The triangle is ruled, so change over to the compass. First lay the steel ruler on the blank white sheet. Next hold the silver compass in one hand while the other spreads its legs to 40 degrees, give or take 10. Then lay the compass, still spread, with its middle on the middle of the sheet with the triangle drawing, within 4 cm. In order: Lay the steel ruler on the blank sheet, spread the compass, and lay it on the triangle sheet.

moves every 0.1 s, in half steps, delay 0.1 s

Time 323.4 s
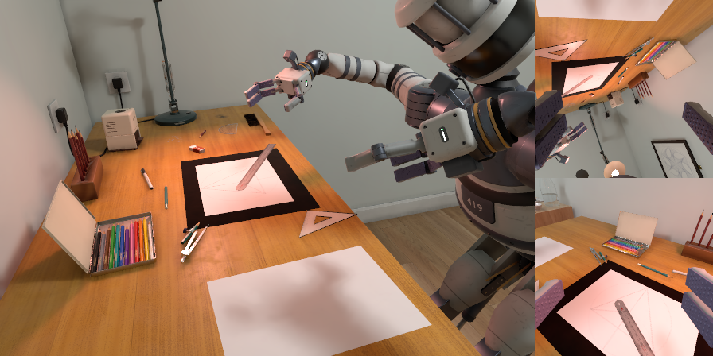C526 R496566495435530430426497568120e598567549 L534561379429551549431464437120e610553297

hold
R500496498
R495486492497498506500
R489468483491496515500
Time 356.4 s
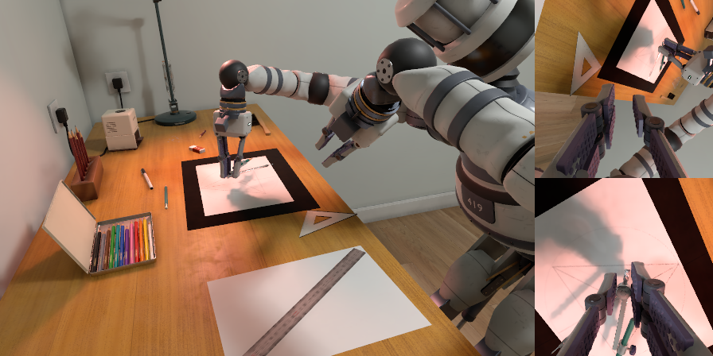C526 R472604473488599488405492529015e532565517 L523565409471569566441433545020e571549316

R498516498500500502500
hold
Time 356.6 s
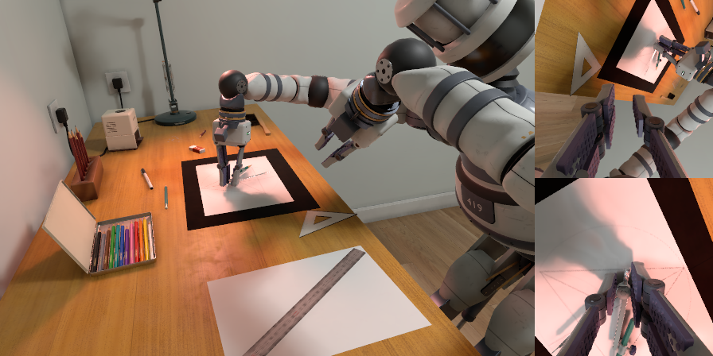C526 R471607473488599488405492529015e532566517 L523564409471570566441433545020e571549316

hold
R500500500500500500511
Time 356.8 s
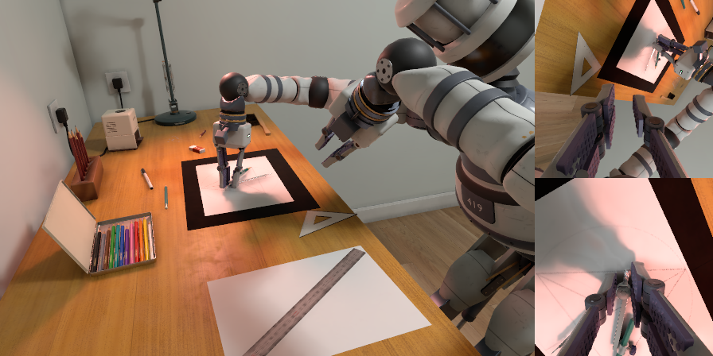C526 R471608473487599488405491529015e532566517 L523564409471570566441433545020e571549316

hold
hold
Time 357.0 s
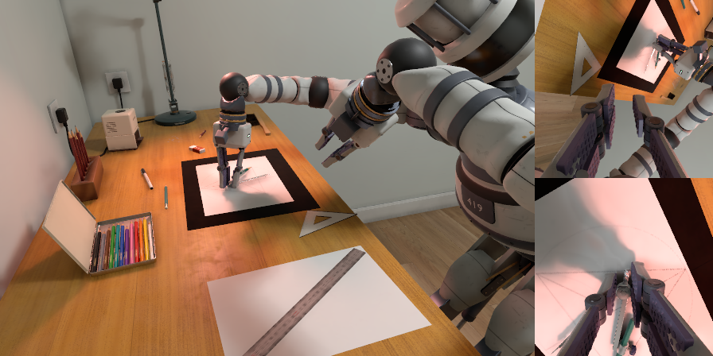C526 R471608473487599488405491529015e532566517 L523564409471570566441433545020e571549316

hold
hold
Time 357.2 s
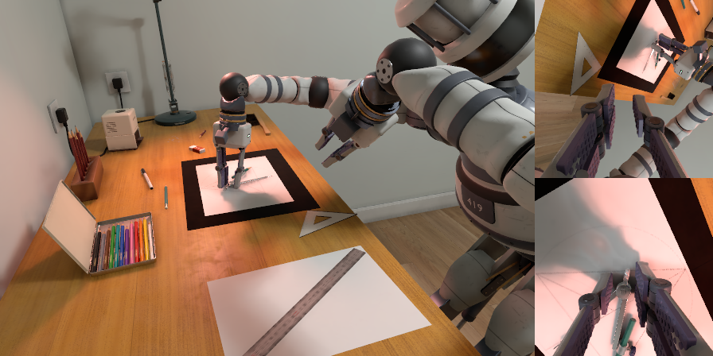C526 R471608473487599488405491529027e532566517 L523564409471570566441433545020e571549316

hold
R500498500
R502486502
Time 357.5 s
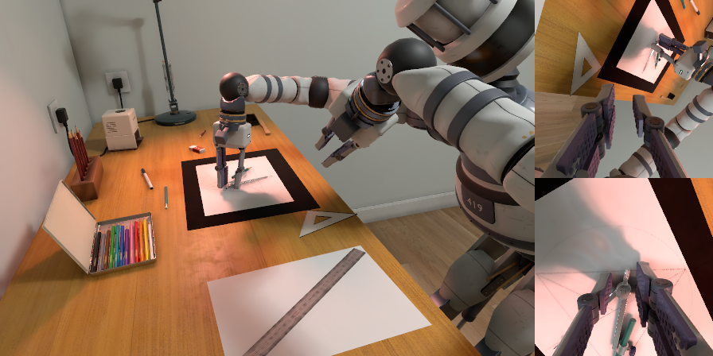C526 R471607473487599488405491529027e532566517 L523564409471570566441433545020e571549316

R504468504500500500523
R509444507
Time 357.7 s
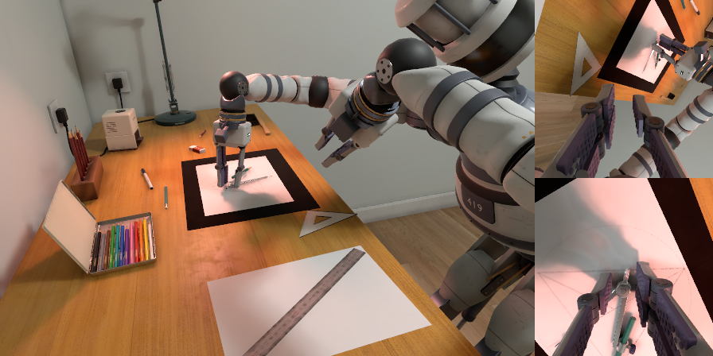C526 R471605473487599488405491529027e533565517 L523564409471570566441433545020e571549316

R509426509
R511420509
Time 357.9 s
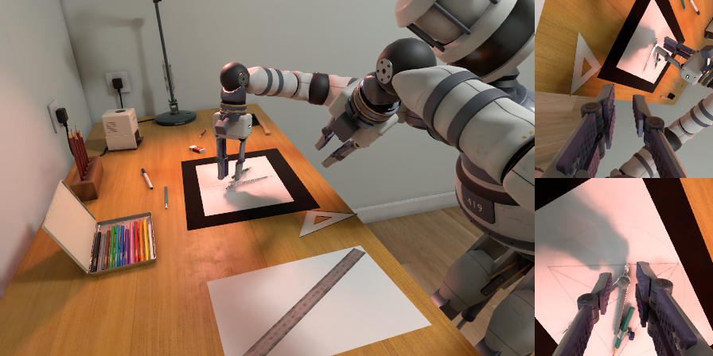C526 R472598474487598488405491529027e533562517 L523564409471569566441433545020e571549316

R509426507
R506446505
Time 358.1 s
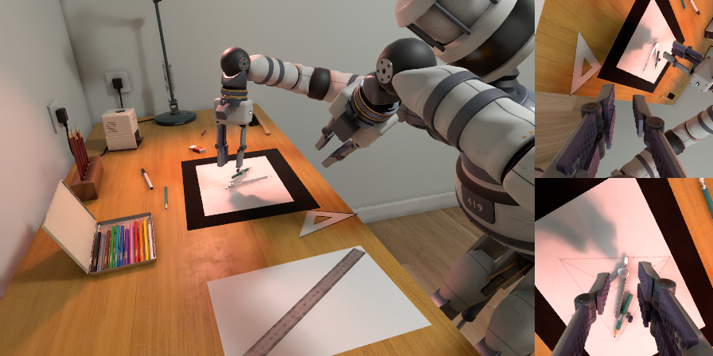C526 R473590475487598488405491529048e533559517 L523564409471569566441433545020e571549316

R504462504
R502482502
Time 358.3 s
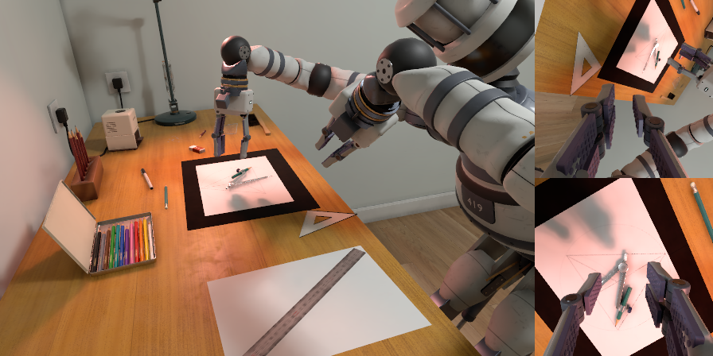C526 R474586475487598488405491529050e533557516 L523564409471570566441433545020e571549316

hold
hold
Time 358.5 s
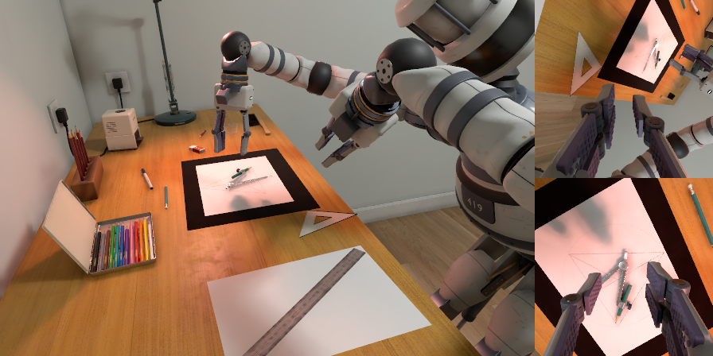C526 R474585475487598488405491529050e533556516 L523564409471570566441433545020e571549316

hold
hold
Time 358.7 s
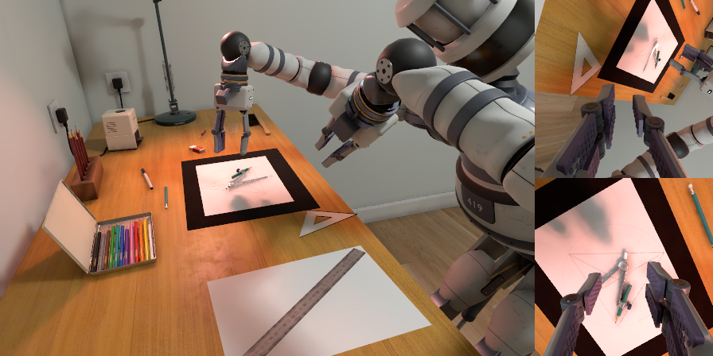C526 R474585475487599488405491529050e533556516 L523564409471570566441433545020e571549316

hold
hold
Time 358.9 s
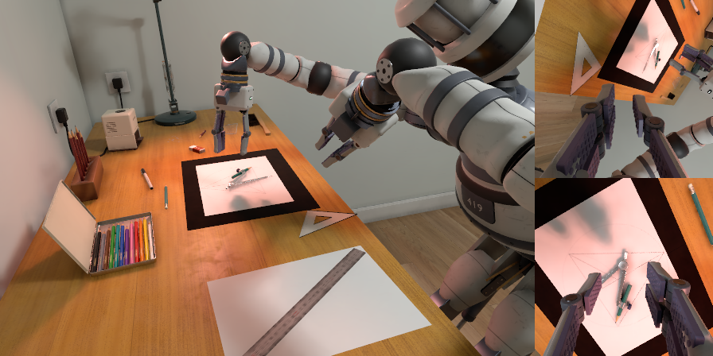C526 R474586475487599488405491529050e533556516 L523564409471570566441433545020e571549316

hold
hold
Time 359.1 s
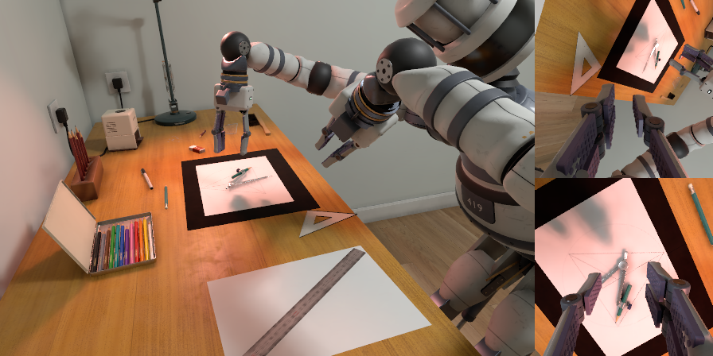C526 R474586475487599488405491529050e533556516 L523564409471570566441433545020e571549316

done
